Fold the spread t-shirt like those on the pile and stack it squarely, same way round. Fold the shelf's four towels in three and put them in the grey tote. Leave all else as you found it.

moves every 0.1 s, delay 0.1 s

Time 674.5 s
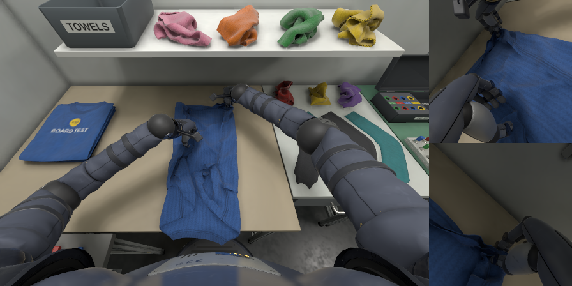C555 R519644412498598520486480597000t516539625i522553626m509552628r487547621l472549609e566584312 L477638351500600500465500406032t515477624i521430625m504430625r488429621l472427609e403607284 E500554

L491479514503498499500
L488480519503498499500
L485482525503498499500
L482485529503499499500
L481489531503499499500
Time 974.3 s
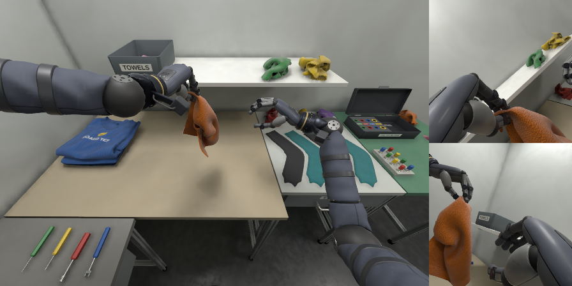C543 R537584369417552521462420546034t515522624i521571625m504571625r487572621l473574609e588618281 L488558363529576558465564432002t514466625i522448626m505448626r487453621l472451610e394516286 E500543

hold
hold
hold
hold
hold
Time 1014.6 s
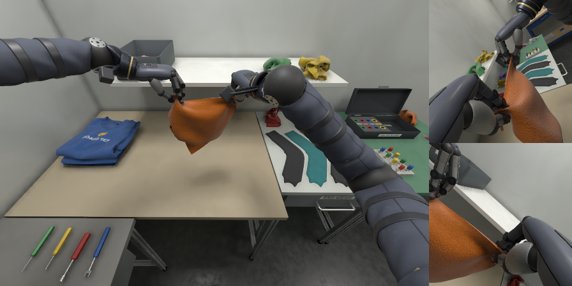C543 R518566369487588546476452584000t517541625i522554627m506551626r487547621l472549609e592583305 L474566369538592511412539472001t515463625i522447627m503447626r487453621l472451610e395522292 E500543

hold
hold
hold
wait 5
R500476500e498483507 L501476500
R498466498 L503465499
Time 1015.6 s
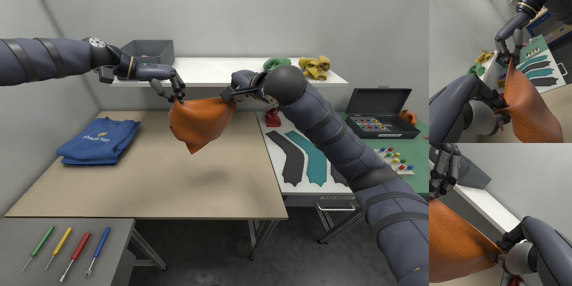C543 R518566369487588546476452584000t517541625i522554627m506551626r487547621l472549609e592583305 L474566369538592511412539472001t515463625i522447627m503447627r487453621l472451610e395523292 E500543

R498526491 L502525491
R500598485 L501597484
R500552500e512529482 L500552499
R500446523e488463521 L500447523
R501419522e482450529 L501420522
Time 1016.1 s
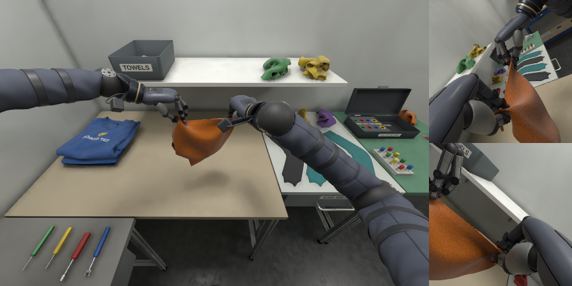C543 R517581366487588546476453585000t517541625i522554627m506551626r487547621l472549609e595591299 L475580367538592511412539472001t515463625i522447627m503447626r487453621l472451610e393529293 E500543

R500507492e504507496 L501509493
R500586472e522555466 L500589472
R499541489e510526484 L499543489
R499440519e486463523 L499443519
R501419522e482449530 L500421522
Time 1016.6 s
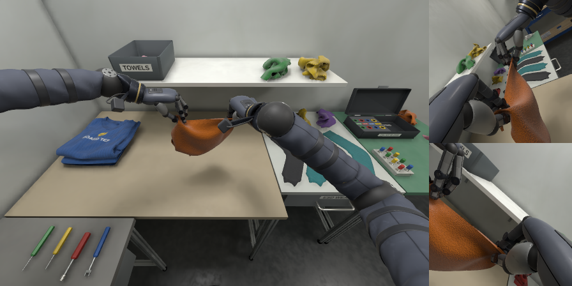C543 R517583365487588545475453585000t517541625i522554627m506551626r487547621l472549609e595591300 L475582366537592510412538472001t515463625i522447627m503447626r487454621l472451610e393529294 E500543

R501508493e504506496 L501511493500500501500
R501587473e522556465 L501590471
R499550484e513531480 L499553482
R498462507e494477514 L498465506
R500439512 L500442512
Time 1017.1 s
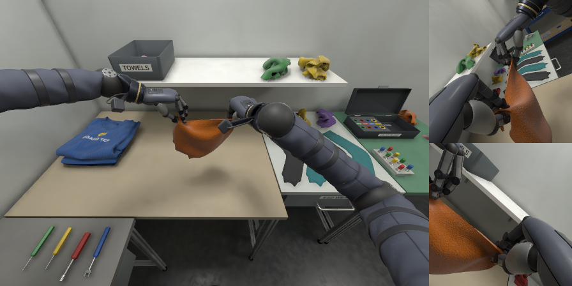C543 R517584365487588545475453585000t517541625i522554627m506551626r487547621l472549609e596592299 L475582366537592511412538472001t515463625i522447627m503447626r487454621l472451610e392529293 E500543

R501471503500500500500 L502473503
R501495499
hold
hold
hold
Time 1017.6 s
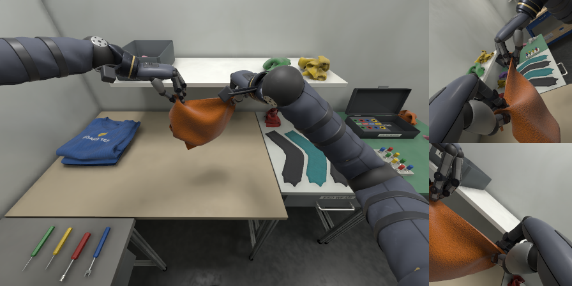C543 R517566369487588546476452584000t517541625i522554627m506551626r487547621l472549609e592582305 L475566369537592511412539473001t515463625i522447627m503447626r487453621l472451610e396522292 E500543

R501500499
hold
hold
L499500500
hold
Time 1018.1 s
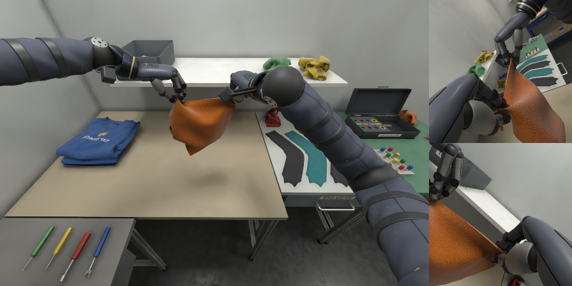C543 R517567369487588546476452584000t517541625i522554627m506551626r487547621l472549609e592583305 L475566369537592511412539473001t515463625i522447627m503447626r487453621l472451610e396523293 E500543

hold
hold
hold
hold
hold
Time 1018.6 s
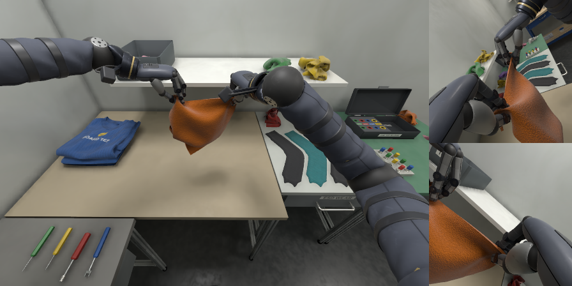C543 R517567369487588546476452584000t517541625i522554627m506551626r487547621l472549609e592583305 L475566369537592511412539473001t515463625i522447627m503447626r487453621l472451610e396523292 E500543

hold
hold
hold
hold
hold
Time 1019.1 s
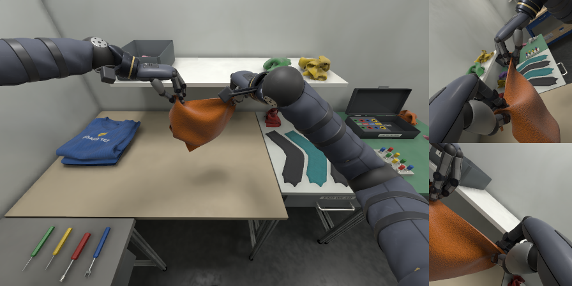C543 R517567369487588546476452584000t517541625i522554627m506551626r487547621l472549609e593583305 L475566369537592511412539473001t515463625i522447627m503447626r487453621l472451610e396523292 E500543

hold
hold
hold
hold
hold
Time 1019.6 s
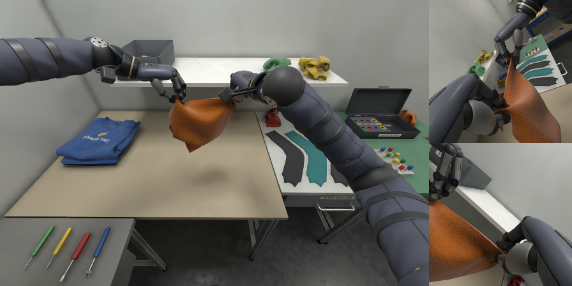C543 R517567369487588546476452584000t517541625i522554627m506551626r487547621l472549609e593583305 L475566369537592511412539473001t515463625i522447627m503447626r487453621l472451610e396523292 E500543

hold
hold
hold
hold
hold
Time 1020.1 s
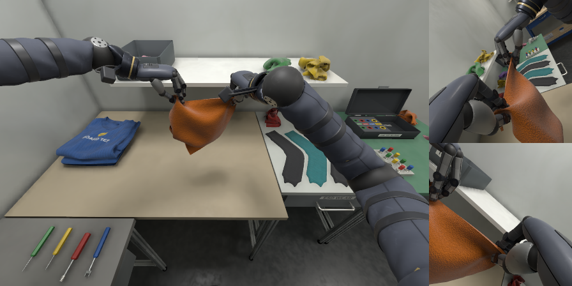C543 R517567369487588546476452584000t517541625i522554627m506551626r487547621l472549609e593583305 L475566369537592511412539473001t515463625i522447627m503447626r487453621l472451610e396523292 E500543

hold
hold
hold
hold
hold
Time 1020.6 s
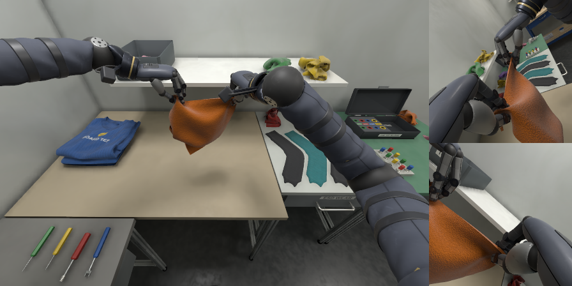C543 R517567369487588546476452584000t517541625i522554627m506551626r487547621l472549609e593583305 L475566369537592511412539473001t515463625i522447627m503447626r487453621l472451610e396523292 E500543

Rt503534482i497478490m499490494r500501500l500502500
Rt501517491i499492496m498500497r499509501l498508501
Rt499492499i499509499m498510498r499518501l498518501
Rt498480500i499517499m499516500r500520501l500523500
Rt498477501i498518499m499521501r501514500
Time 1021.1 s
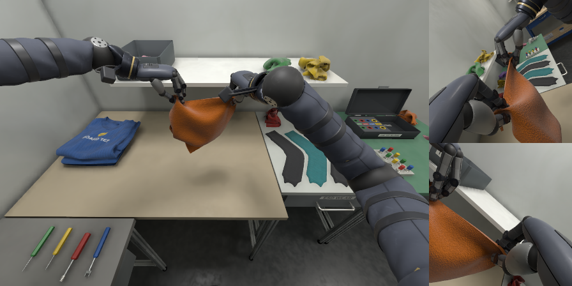C543 R517567369487588546476452584000t517541624i522556626m504553624r487554622l470556610e593583305 L475566369537592511412539473001t515463625i522447627m503447626r487453621l472451610e396523292 E500543

Rt499483500i499514499m500515501r501509499
Rt500494500i500505500m500507500r500506499l501504499
Rm500501500l501502500
Rt500501500i500499500
Ri500499500r500501500
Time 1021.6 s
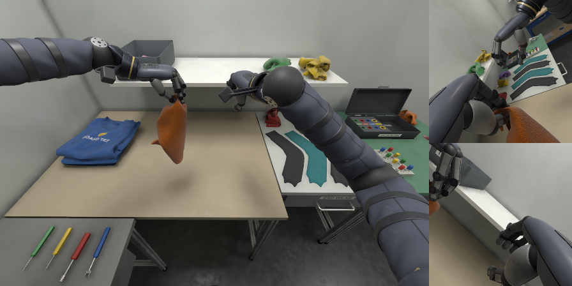C543 R517567369487588546476452584038t515520624i521574626m504573625r487572621l472574609e593583305 L475566369537592511412539473001t515463625i522447627m503448626r487453621l472451610e396523292 E500543

hold
hold
hold
hold
R507497497
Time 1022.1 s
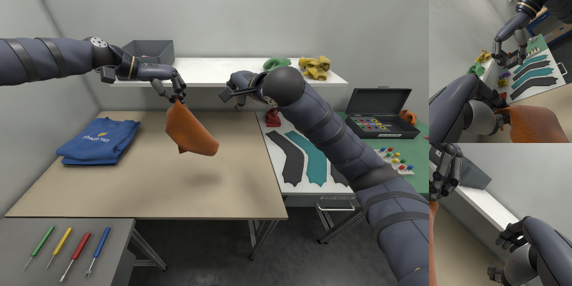C543 R517567369487588546476452584037t515521624i521573625m504573625r487573621l472575609e593583305 L475566369537592511412539473001t515463625i522447627m503448626r487453621l472451610e396523292 E500543

R516495494 L500499500500499500500
R525494490500500501500
R529495487500501503500 L501497499501497500500
R528500486499502509500 L502497499501492499500
R524506485499504515500 L503497499502488497500
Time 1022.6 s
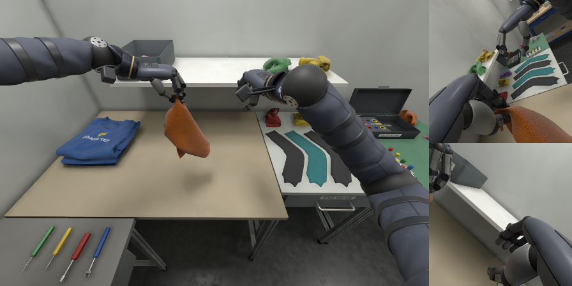C543 R527564365485587546477451584037t515521624i521573625m504573625r487573621l472575609e600583300 L475566369537592513413539471001t515463625i522447627m503448626r487453621l472451610e395522291 E500543

R521512485498505517500 L504498499502485497500
R518516485498505517500 L505497500502484497500
R517520486498505518500 L507497501502485497500
R515523486498505518500 L509498501502485497500
R513524487499505517500 L510498501503484497500
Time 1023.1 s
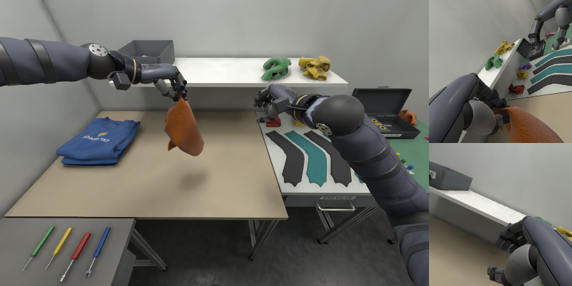C543 R536570357465582546497450586037t515521624i521573625m504573625r487573621l472575609e612595284 L477564370537590524424544453001t515463625i522447626m503448626r487453621l472451610e394516286 E500543

R511525487499505517500e512522460 L510497501503484498500
R509525488498505518500 L511496501502485497500
R506524488498505518500 L511496501502485497500
R503523488499505517500 L511497501503485498500e525477497
R502521488499505517500 L510497501503484498500e525481499
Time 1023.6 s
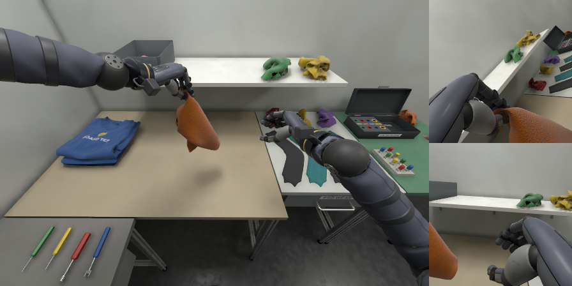C543 R541583350443566549524456587037t515521624i521573625m504573625r487573621l472575609e616608263 L483562371533586539445551434001t514463625i523447626m503447626r487453621l472451610e403503283 E500543

R500520488498505517500 L510498501503484499500e526484500
R498520489498505517500 L511497501504485499500e530485500
R497519489499505518500 L512497501504485499500e530487502
R496519489499505518500 L513497501504484499500e528490505
R494520489498505517500 L514497501503484499500e527494507
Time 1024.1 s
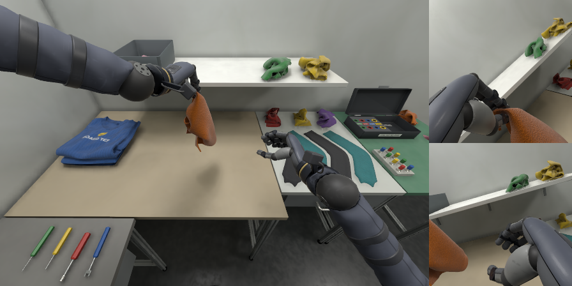C543 R541594344429546554544469584037t515521624i521573625m504573625r487573621l472575609e607622243 L488561372522582552467557424001t513463624i523448626m503447627r487453621l472451610e418495283 E500543

R492520489498505517500 L514497501503485499500e527498508
R490519490499505518500 L514497502504485499500e526501510
R489519490499505517500 L514497501504485500500e525503512
R488517491498504516500 L514497501503486499500e522506513
R488515492499503514500 L513497501503488499500e518508513
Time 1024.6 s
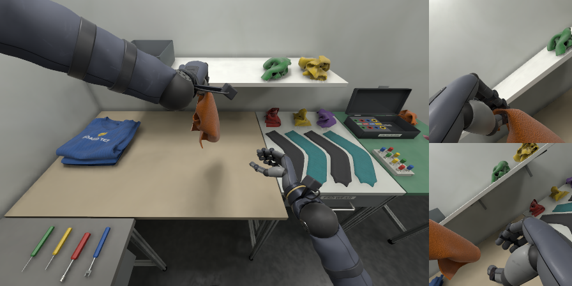C543 R536603338423522560559488580037t515521624i521573625m504573625r487573621l472575609e587633224 L495559373507579562490562422001t512463624i522448626m502446627r487453621l472451610e432494287 E500543

R490511495499503510500 L509499501502491500500e513508511
R493507497499502507500 L506499501501494500500e508506508
R496503498 L503499500501497500500
R499501499
hold
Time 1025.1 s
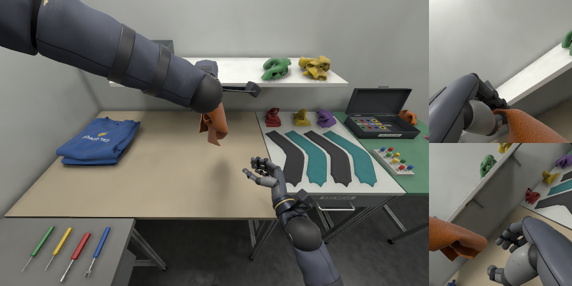C543 R532608336423510563563500577037t515521624i521573625m504573625r487573621l472575609e574636215 L499559373498577564502564423000t512463624i522448626m502446627r487453621l472451610e438497292 E500543

hold
R500500500
hold
hold
hold
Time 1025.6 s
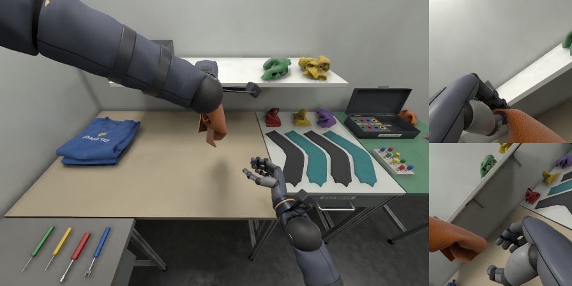C543 R532608336423510563563500577037t515521624i521573625m504573625r487573621l472575609e574636216 L499559373498576564502564424000t512463624i522448626m502446627r487453621l472451610e438497292 E500543

hold
hold
hold
hold
hold
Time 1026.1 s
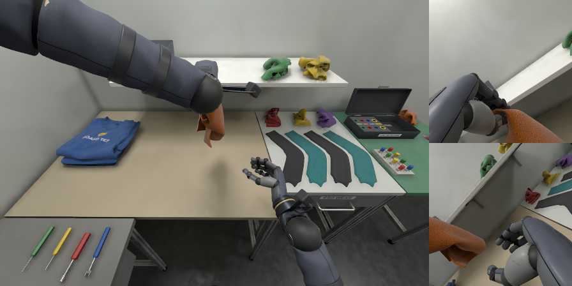C543 R532608336423510563563500577037t515521624i521573625m504573625r487573621l472575609e574636216 L499559373498576564502565424000t512463624i522448626m502446627r487453621l472451610e438497292 E500543

hold
hold
hold
hold
hold
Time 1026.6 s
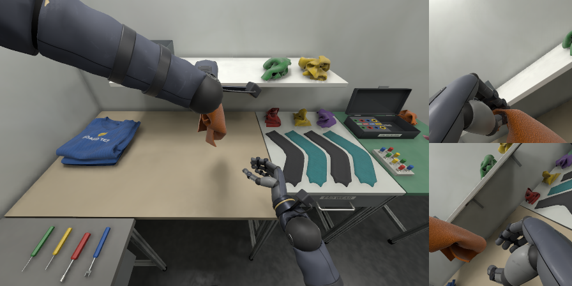C543 R532608336423510563563500577037t515521624i521573625m504573625r487573621l472575609e574636216 L499559373498576564502565424000t512463624i522448626m502446627r487453621l472451610e438497292 E500543

hold
hold
hold
hold
hold
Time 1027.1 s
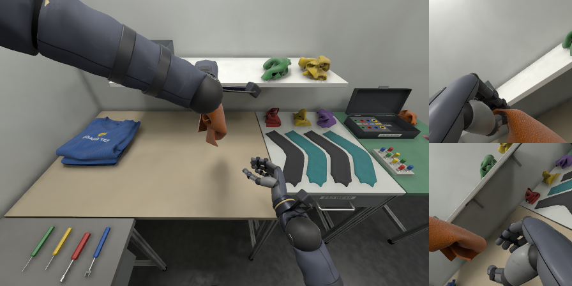C543 R532608336423510563563500577037t515521624i521573625m504573625r487573621l472575609e574636216 L499559373498576564502565424000t512463624i522448626m502446627r487453621l472451610e438497292 E500543

hold
hold
hold
hold
hold
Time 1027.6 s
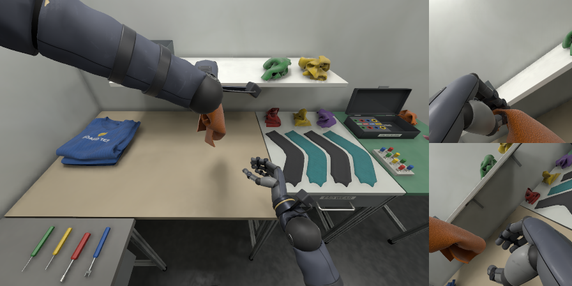C543 R532608336423510563563500577037t515521624i521573625m504573625r487573621l472575609e574636216 L499559373498576564502565424000t512463624i522448626m502446627r487453621l472451610e438497292 E500543

hold
hold
hold
hold
hold
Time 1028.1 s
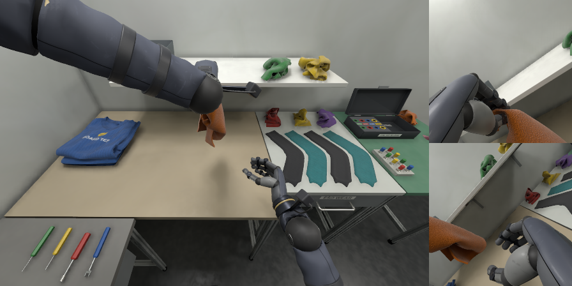C543 R532608336423510563563500577037t515521624i521573625m504573625r487573621l472575609e574636216 L499559373498576564502565424000t512463624i522448626m502446627r487453621l472451610e438497292 E500543

hold
hold
hold
hold
hold
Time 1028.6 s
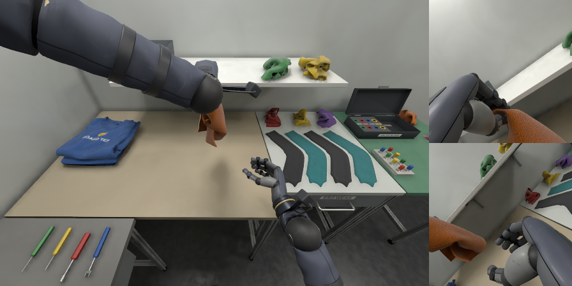C543 R532608336423510563563500577037t515521624i521573625m504573625r487573621l472575609e574636216 L499559373498576564502565424000t512463624i522448626m502446627r487453621l472451610e438497292 E500543

hold
hold
hold
Re507499502
Re520496505
Re529494509
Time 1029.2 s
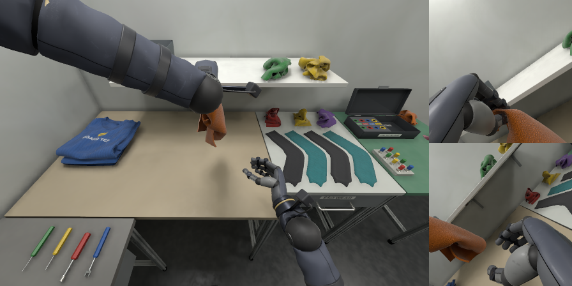C543 R532608336423510563563500577037t515521624i521573625m504573625r487573621l472575609e575635216 L499559373498576564502565424000t512463624i522448626m502446627r487453621l472451610e438497292 E500543

Re532492511
Re532491513
Re532489514
Re532487516
Re532486518
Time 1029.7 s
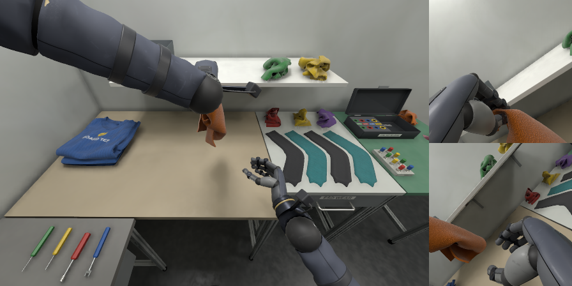C543 R532608336423510563563500577037t515521624i521573625m504573625r487573621l472575609e591631222 L499559373498576564502564424000t512463624i522448626m502446627r487453621l472451610e438497292 E500543

R499500500t500498500i500502500m500502500r500502500l500502500e526487518
R495499502500502500500e508496514
R489497504500503500500
R482496507500505500500
R477495510500507500500
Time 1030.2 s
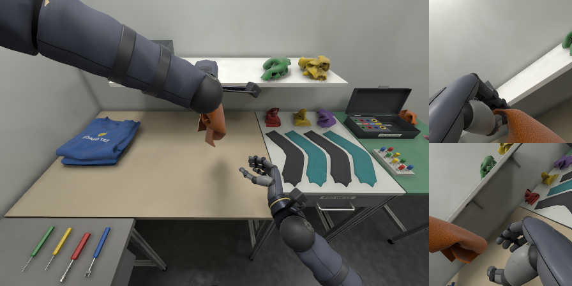C543 R529608337425510565565500576040t515520624i521574626m504575625r487574622l472577609e599628229 L499559373498576564502565424000t512463624i522448626m502446627r487453621l472451610e438497292 E500543

R474495514500508500500
R473495516500509500500e451517519
R473496517500509500500e457512523
R473497518500509500500e467506530
R475498519500509500500e475501535
